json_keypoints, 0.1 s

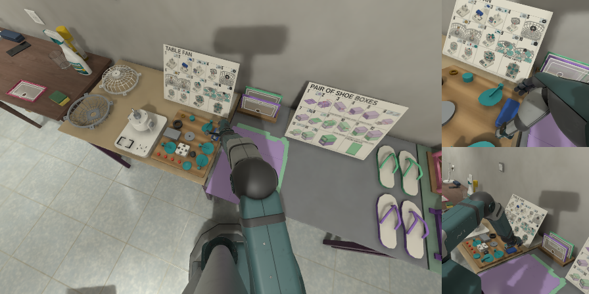R -81 710 61, -42 17 -89, 38 93 0, 86, tips 15 -4 124, 21 97 125, 4 97 125. Base. Head 90 65. Camera -60 234 884, 0 42 -91, 100 0 0
{"arm": {"points": [-31.6, 690.0, 168.3, -101.4, 661.2, 61.0, -61.4, 759.7, 61.2], "thumb": [15.0, -3.9, 124.4], "index": [21.2, 97.5, 125.5], "middle": [4.0, 97.4, 125.1]}, "base": [0.0, 0.0, 0.000], "head": [1.570, 1.134]}

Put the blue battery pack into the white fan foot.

{"arm": {"points": [-31.8, 690.2, 165.1, -101.7, 661.4, 57.9, -62.1, 759.6, 58.0], "thumb": [15.0, -2.8, 124.4], "index": [21.1, 96.9, 125.5], "middle": [4.1, 97.6, 125.1]}}
